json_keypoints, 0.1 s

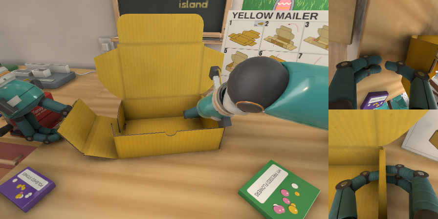R 565 -107 22, 73 6 -69, 15 -99 7, 4, tips 0 -13 129, 12 9 130, -12 8 129. L 492 238 14, 6 -52 -85, 9 -85 52, 6, tips 0 12 129, 12 -11 130, -12 -11 130. Base. Head 0 32. Camera 196 0 268, 85 0 -53, 0 -100 0
{"right": {"points": [478.0, -114.4, 103.9, 563.3, -95.0, 20.8, 566.8, -119.1, 22.4], "thumb": [0.0, -13.1, 128.9], "index": [11.5, 9.0, 130.0], "middle": [-11.5, 7.8, 129.2]}, "left": {"points": [484.7, 299.9, 116.6, 493.3, 227.3, 20.7, 490.9, 249.0, 7.4], "thumb": [0.0, 11.8, 129.2], "index": [11.5, -10.9, 130.5], "middle": [-11.5, -10.8, 130.4]}, "base": [0.0, 0.0, 0.000], "head": [0.001, 0.559]}

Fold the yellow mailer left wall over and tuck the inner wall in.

{"right": {"points": [478.0, -115.3, 99.5, 562.8, -97.9, 15.8, 565.9, -117.9, 17.2], "thumb": [0.0, -0.1, 119.9], "index": [11.5, -1.0, 124.9], "middle": [-11.5, -2.2, 123.2]}, "left": {"points": [485.6, 282.1, 115.5, 496.7, 204.3, 23.5, 493.9, 229.3, 7.0], "thumb": [0.0, 14.8, 129.2], "index": [11.5, -13.9, 130.5], "middle": [-11.5, -13.8, 130.4]}, "base": [0.0, -0.1, 0.000]}
